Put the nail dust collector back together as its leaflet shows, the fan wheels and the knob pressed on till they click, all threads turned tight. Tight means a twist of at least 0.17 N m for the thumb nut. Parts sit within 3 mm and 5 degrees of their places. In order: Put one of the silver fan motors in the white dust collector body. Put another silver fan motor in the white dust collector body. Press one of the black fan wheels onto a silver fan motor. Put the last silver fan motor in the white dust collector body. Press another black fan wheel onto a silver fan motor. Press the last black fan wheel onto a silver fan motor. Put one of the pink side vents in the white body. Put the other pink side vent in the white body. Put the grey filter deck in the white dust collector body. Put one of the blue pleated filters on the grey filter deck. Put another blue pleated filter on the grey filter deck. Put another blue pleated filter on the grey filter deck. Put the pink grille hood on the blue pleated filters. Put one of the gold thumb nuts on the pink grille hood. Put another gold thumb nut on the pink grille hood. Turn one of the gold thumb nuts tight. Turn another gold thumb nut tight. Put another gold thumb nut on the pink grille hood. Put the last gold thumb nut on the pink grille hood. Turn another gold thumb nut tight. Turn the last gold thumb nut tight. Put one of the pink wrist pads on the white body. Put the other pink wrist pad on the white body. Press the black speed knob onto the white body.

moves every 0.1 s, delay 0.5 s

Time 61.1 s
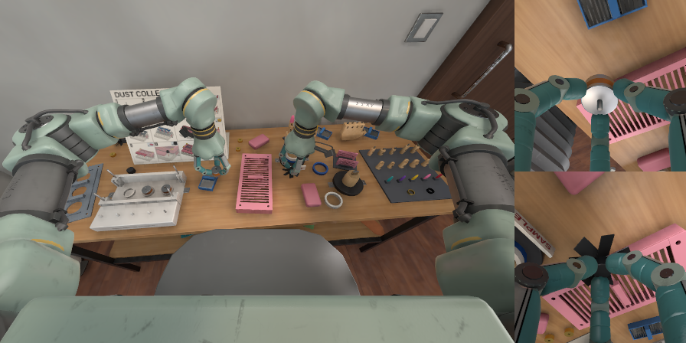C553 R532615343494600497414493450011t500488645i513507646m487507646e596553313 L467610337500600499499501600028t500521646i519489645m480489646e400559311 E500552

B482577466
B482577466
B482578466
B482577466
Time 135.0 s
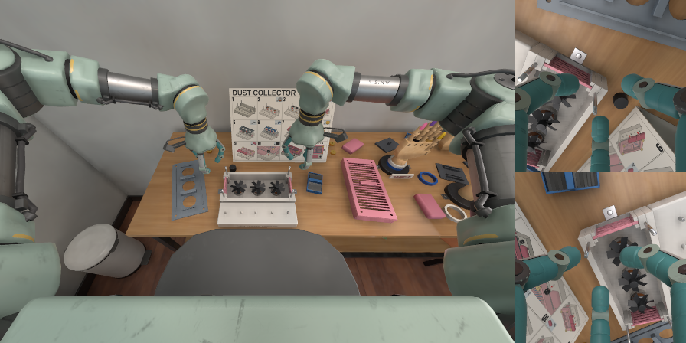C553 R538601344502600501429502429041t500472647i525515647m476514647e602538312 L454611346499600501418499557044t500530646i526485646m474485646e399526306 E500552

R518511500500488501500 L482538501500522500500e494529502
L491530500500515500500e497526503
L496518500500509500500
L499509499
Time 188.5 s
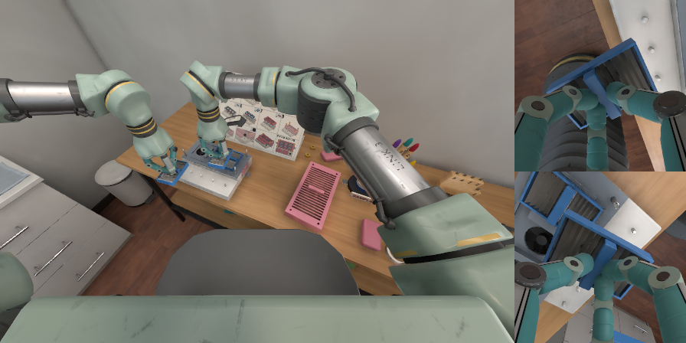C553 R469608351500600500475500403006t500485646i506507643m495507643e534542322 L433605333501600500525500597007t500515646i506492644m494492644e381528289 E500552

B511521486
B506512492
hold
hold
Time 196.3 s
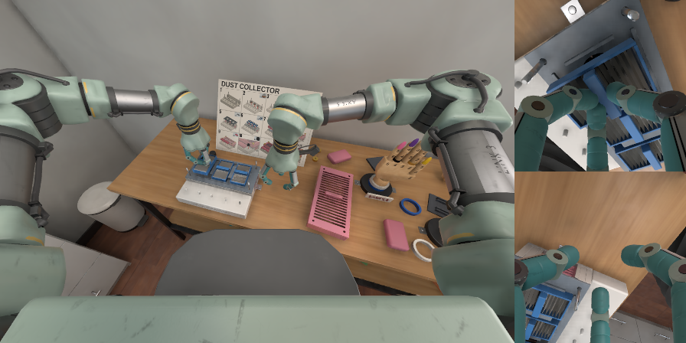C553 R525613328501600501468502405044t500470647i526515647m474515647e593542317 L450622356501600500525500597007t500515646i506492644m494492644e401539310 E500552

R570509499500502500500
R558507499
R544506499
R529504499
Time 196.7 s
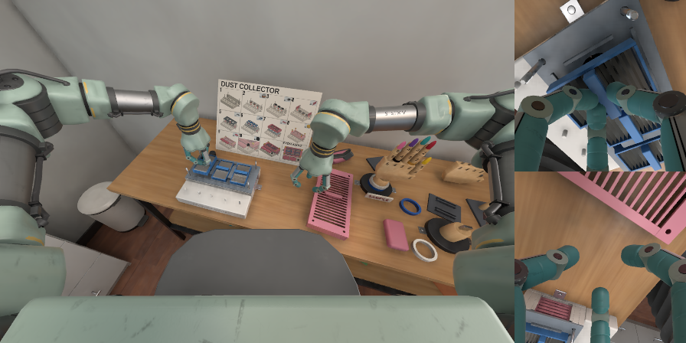C553 R549617328500600500466500406044t500470647i526515647m474515647e614544305 L450622356500600500525500597007t500515646i506492644m494492644e401539311 E500552

hold
hold
hold
hold
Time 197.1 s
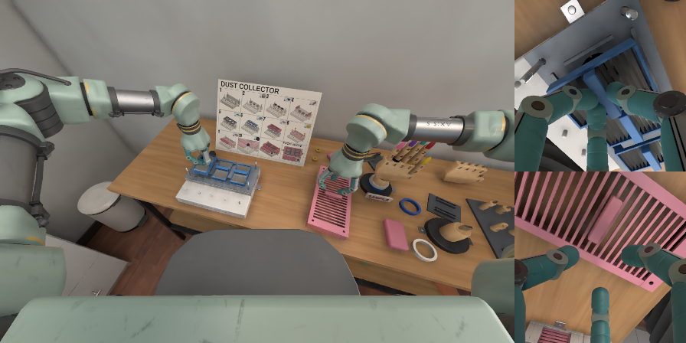C553 R568620329500600500464500407044t500470647i526515647m474515647e627546292 L450622356500600500525500597007t500515646i506492644m494492644e401539311 E500552

hold
hold
hold
R498498499
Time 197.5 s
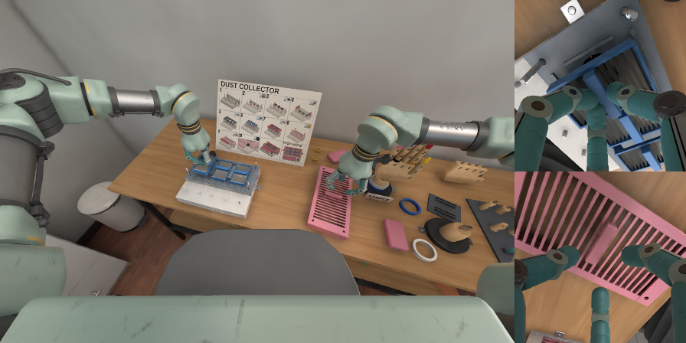C553 R572621329500600500464500407044t500470647i526515647m474515647e629546290 L450622356500600500525500597007t500515646i506492644m494492644e401539311 E500552

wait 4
L497502499505500498500
L495504500509500496500
L495507500509501496500
L496507499
L500505499
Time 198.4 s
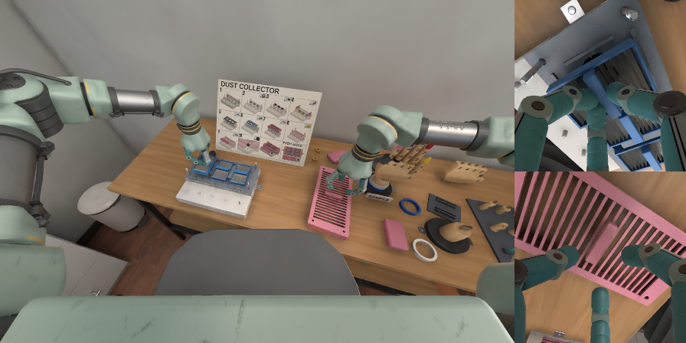C553 R572621329500600500464500407044t500470647i526515647m474515647e629546290 L450622356500600500525500597007t500515646i506492644m494492644e401539311 E500552

L502503498
R500499499 L503503498
L502504498
L500503497
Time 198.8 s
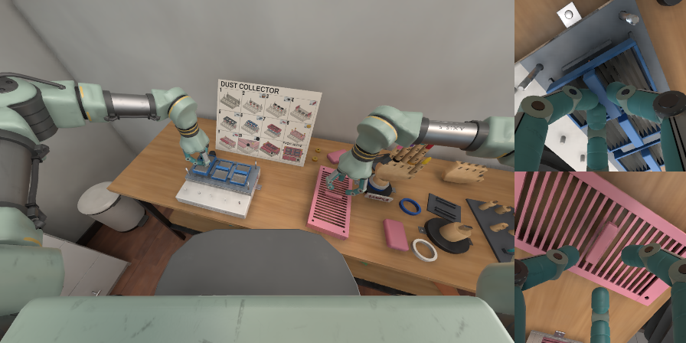C553 R572621329500600500464500407044t500470647i526515647m474515647e629546290 L449624357503600507526493596007t500515646i506492644m494492644e397541308 E500552

L499502495
L498502496498500501500
L499503498496500501500
L500506500495500502500
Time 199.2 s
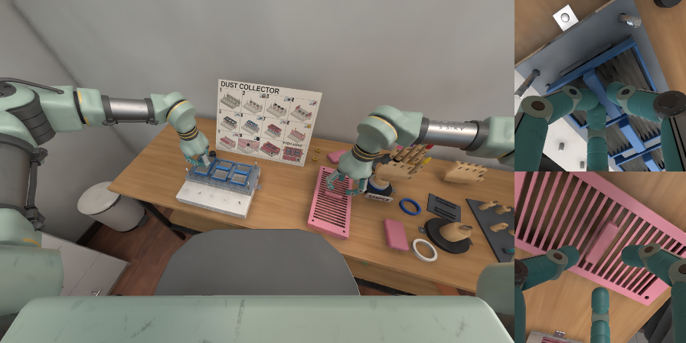C553 R572621329500600500464500407044t500470647i526515647m474515647e629546290 L450625357503600508526491596007t500515646i506492644m494492644e397542309 E500552

L500509501494500502500
L500512501
L500514500
L499514499
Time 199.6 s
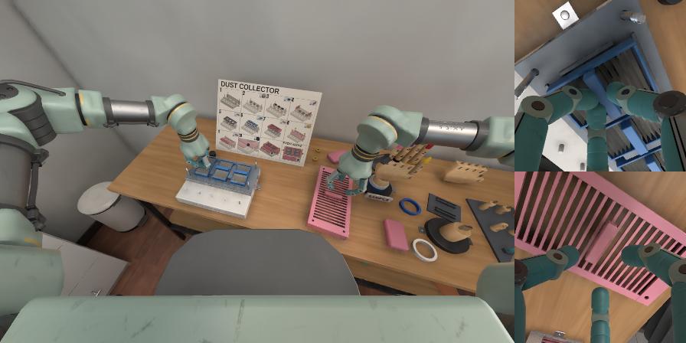C553 R572620329500600500464500407044t500470647i526515647m474515647e629546290 L450627356503600508526492596006t500515646i506492644m494492644e398542309 E500552

hold
hold
hold
L499506498t500491496i492508495m508508495
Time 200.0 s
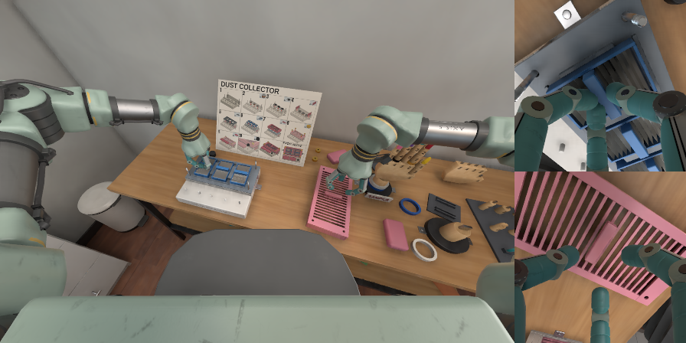C553 R572620329500600500464500407044t500470647i526515647m474515647e628546291 L450627357501600503526496596007t500514646i505492643m494492643e400543311 E500552

L499500497t500501500i500501500m500501500
L499498497t500502500i501500500m499500500
Lt500503500i502499500m498499500
L499498498t500504501i503499500m497499500
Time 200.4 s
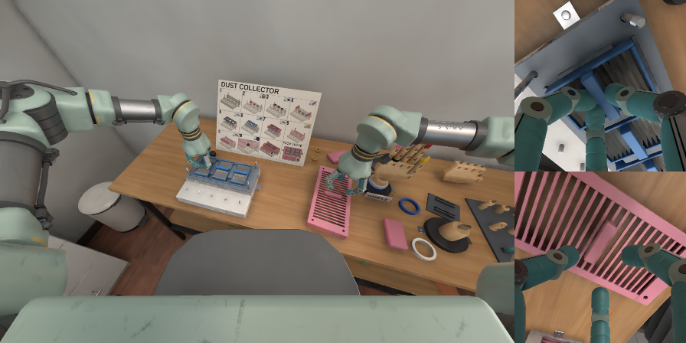C552 R572621330500600500464500407044t500470647i526515647m474515647e628546291 L450628358501600504526496596007t500513645i505491643m494491643e400543312 E500552

Lt500508501i509497501m492498501
Lt500510502i512498502m490498502
Lt500510502i510499502m491499502
R499500499 Lt500508501i507500501m494500501
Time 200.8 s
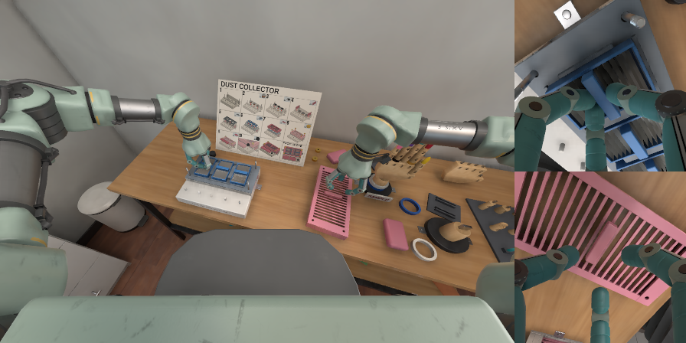C553 R572621329500600500464500407044t500470647i526515647m474515647e629546290 L450627357501600502526498596011t500515645i507489644m493490644e400542311 E500552

R499505498 Li505500501m496500501
R498512497 Li504500501m496500501
R498521496 Lt500497499i499502499m501502499
R497528495500501500500 Lt500489496i490507495m510507495
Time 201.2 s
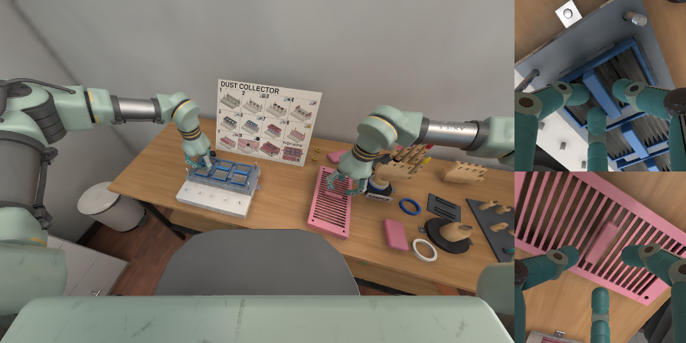C553 R572620329500600500464500407044t500470647i526515647m474515647e629546290 L450627356501600502526498596027t500524646i517488645m484488646e400542311 E500552

R498531496 Lt500482493i481511490m519511490
R498530496 Lt500482492i480512488m520512488
R499525497 Lt500506504i510495505m489495505
R499519498t500505500i495498500m504498500 Lt500508505i517493508m482492508
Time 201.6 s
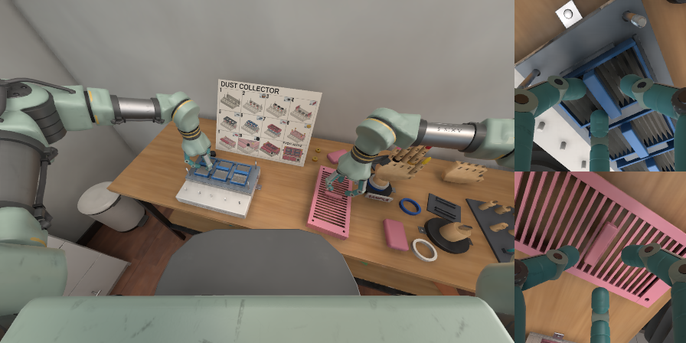C553 R571623328500600500464500407044t500470647i526515647m474515647e629547290 L450627356501600502526498596033t500528646i520488646m481489646e400542311 E500552

R500512499t500512500i489494500m511494500 Lt500509505i520492508m479492508
Rt500512500i489494500m511494500 Lt500503501i509496503m490496503
Rt500512500i489494500m511493500
Rt500504498i494496497m505496497 Lt500499499
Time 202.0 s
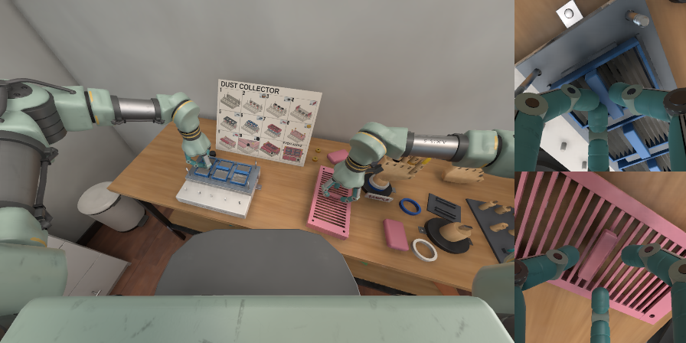C553 R571632327500600500463500407044t500470647i526515647m474515647e628552291 L450627356501600502526498596009t500518643i507494640m493494641e400542311 E500552

Rt500514492i482488489m517489489
Rt500524485i472482478m527482478 Lt500499500
Rt500526483i472481475m528482476 Lm499499500
R499499499t500526484i479483481m520483482 Li501500500
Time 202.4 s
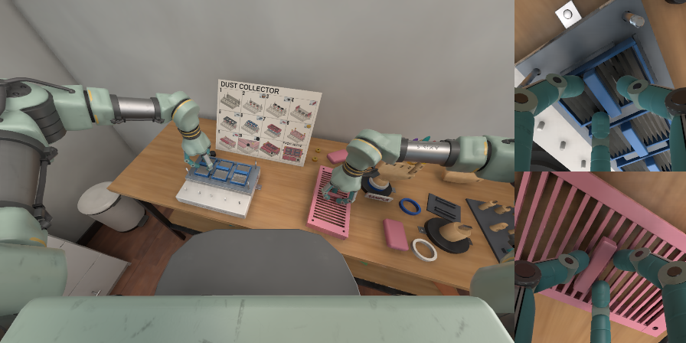C553 R571635327500600500463500407024t500481648i517511648m483511648e628554292 L450627357501600502526498596035t500525647i522488647m477488647e400542311 E500552

R499498499t500527483i480482481m520482482 Lm500499500
R499495499i480481482m520481482
R499491499 Li500500501m501500500
R499485499
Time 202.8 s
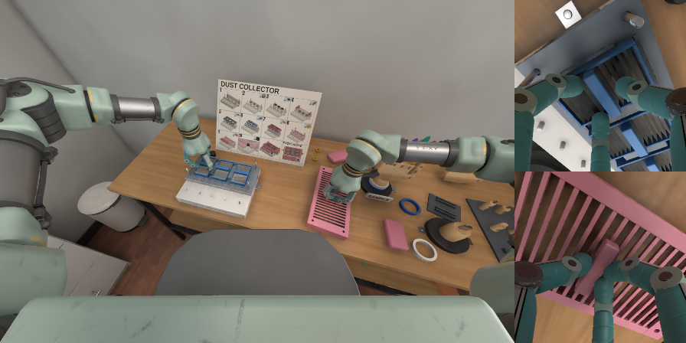C553 R571636327500600500463500407008t500484645i505508642m494508642e627554292 L450627357501600502526498596035t500524647i522487647m477487647e400542311 E500552

R499479499m519480482 Li499500500m501500500
R499476499 Lm501500500
R500475499t500528483i481480482 Li499501500m501501500
R500481499 Lm502501500
Rt500527483m518479482
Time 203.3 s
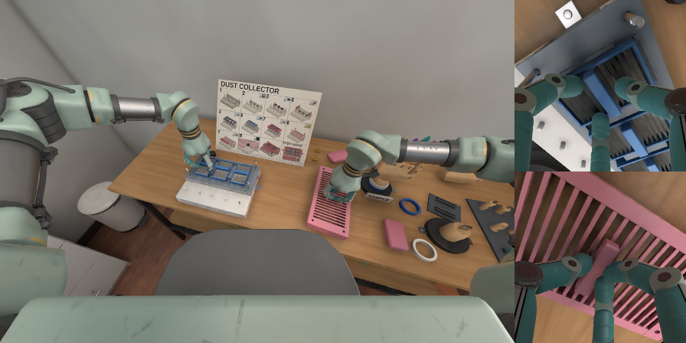C553 R571635327500600500463500407007t500484645i505508642m494508642e628554292 L450627357501600502526498596034t500524647i522487647m477487647e400542311 E500552

Li498501500
hold
hold
R492494502500497500500i483480482m517479482 L500492498500499499500
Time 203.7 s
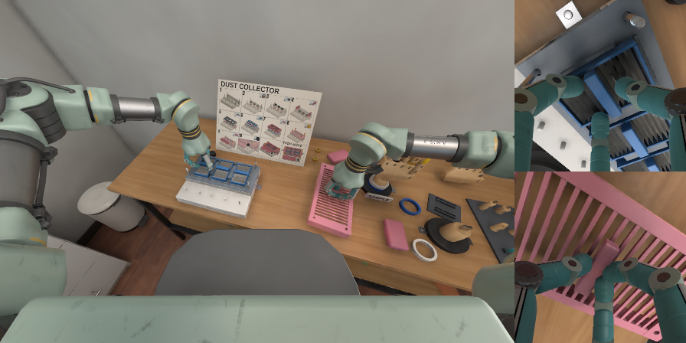C553 R571629327500600500463500407007t500484645i505508642m494508642e628550291 L450627357501600502526498596034t500524647i522488647m478487647e400542311 E500552

R484490504500494500500 L499483498500497500500t500503500i501499500m498499499
R471484508500489500500 L495469499500492500500i502498500
R461479510500484500500e473485530 L488460500500487500500m498499500
R452474513500480500500t500528482i484480483m516478482 L476461502500482500500e488477488
R446471514500476500500 L463469503501478500500i501500500
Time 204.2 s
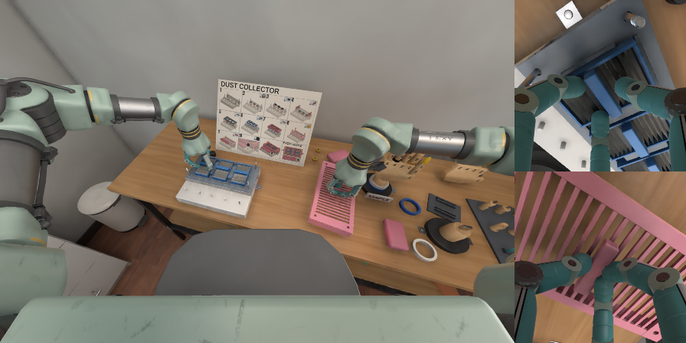C553 R571627327500600500463500407007t500483645i505507642m494507642e628550291 L449627357501600502526498596032t500524647i521488647m480488647e400542311 E500552

R444470515500474500500 L448484505501473501500
R444471516500473500500 L436498507501469501500
R446472515500473500500i485480484m515478483 L429509508501465501500
R447472515501473500500 L425513509501463500500
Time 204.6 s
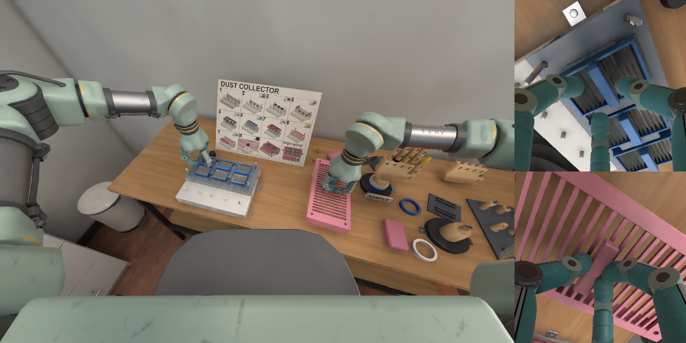C553 R563623330500600500474500403007t500483645i505507642m494507642e622546298 L448619357501600502518498598036t500527647i522487647m478487646e398536308 E500552

R448472514501473500500 L424515509501461500500
R449472514501473501500 L424516509501461501500
R450473513500473501500t500529481i486480485m514477483 L424516508502461501500
R451474514500473501500 L424516508502462501500
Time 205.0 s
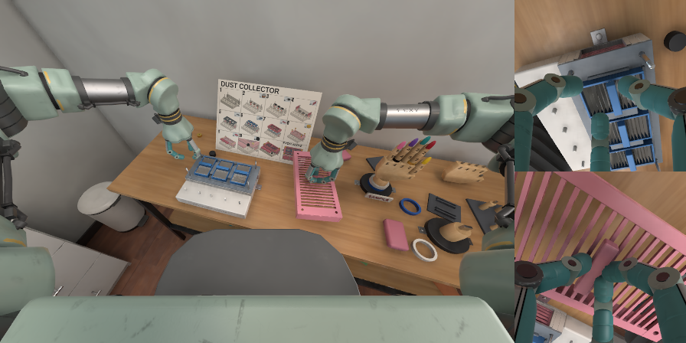C553 R547615334500600499500499400007t500483645i505507642m494507642e609540309 L433614358500600503491497600037t500527647i523487647m477487647e391535302 E500552

R451475514500473500500 L424516508502463501500
R451476513500473500500 L426515509502465501500
R450478513501473500500i487480486m513476484 L433514508502469501500
R448482513501473501500 L441512506502474501500
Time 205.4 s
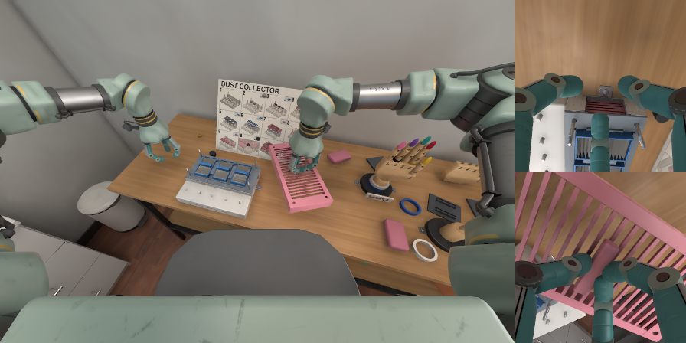C553 R532607339500600500527500404007t500483645i505507642m494507642e595534315 L411619361499600503454496589037t500527647i523487647m477487647e384540297 E500552

R446488512501473501500 L455509504502481501500
R445493512500473501500i488479486 L467506502502487501500
R443500511500473500500 L481503501
R442506510500473500500 L491500500
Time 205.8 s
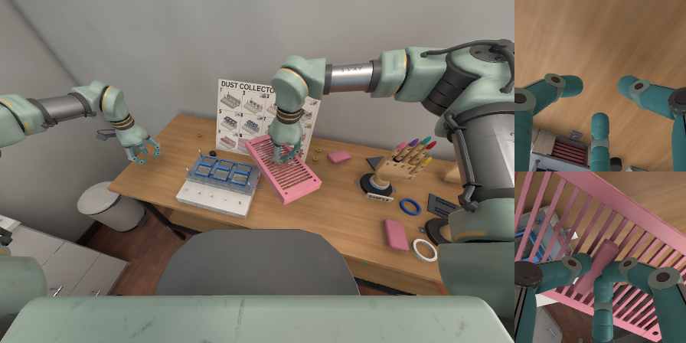C553 R517600343500600499553499415007t500483645i505507643m494507642e581529320 L389624364497600504424495565037t500527647i523487647m477487647e381545294 E500552

R441513509501473500500t500530480i489480487m512476484
R441518508501474501500 L500498499500499500500
R444520507501476501500m511476485
R450520506501479501500
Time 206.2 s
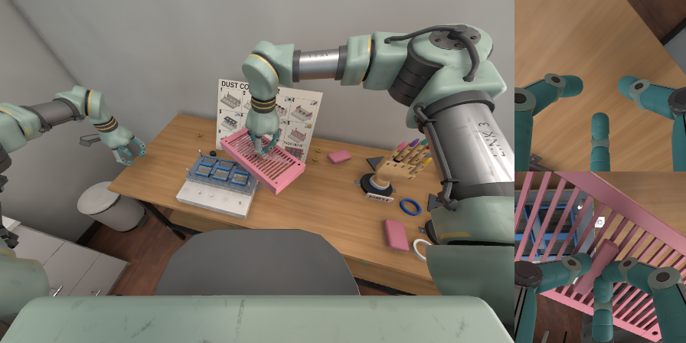C553 R501597347500600500574500433007t500483645i505507643m494507642e564528322 L375627366495600505413494548037t500527647i523487647m477487647e381549294 E500552

R460516505501483500500i490479488m511475485
R471511503501488500500
R483506501
hold
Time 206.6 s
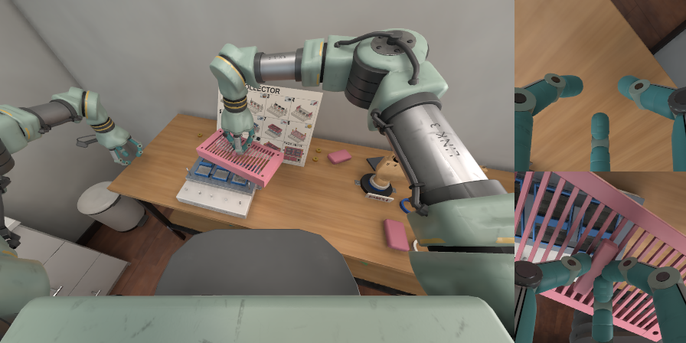C553 R483601350500600499590500456007t500483645i505507643m494507642e546532323 L373628366495600505412493546037t500527647i523487647m477487647e382549295 E500552

hold
R500498499500499501500
Rt500531479i491479487m510476485
R501498498
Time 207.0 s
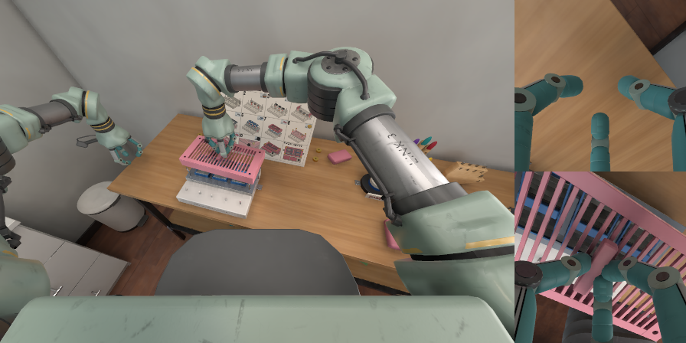C553 R471606352500600500596500472007t500483645i506507643m494506642e533536321 L373628366495600505411494546037t500527647i523487647m477487647e382549295 E500552

R501498498500500500500
hold
Ri492478488m510477486 L502497498
L503497498
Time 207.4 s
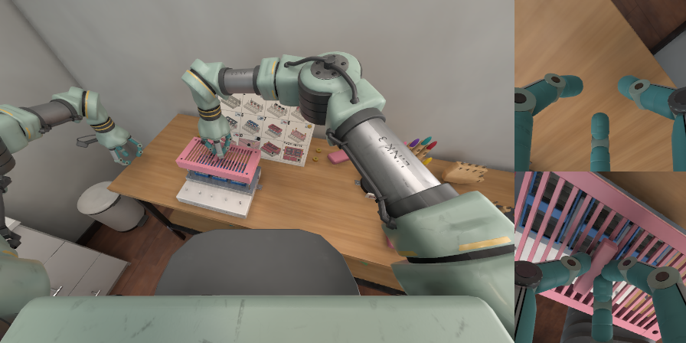C553 R469607352500600500597500474007t500483646i506506643m494506643e532537321 L373628366495600505411493546037t500527647i523487647m477487647e382549295 E500552

hold
hold
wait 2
R503499499500500501500
R505500499
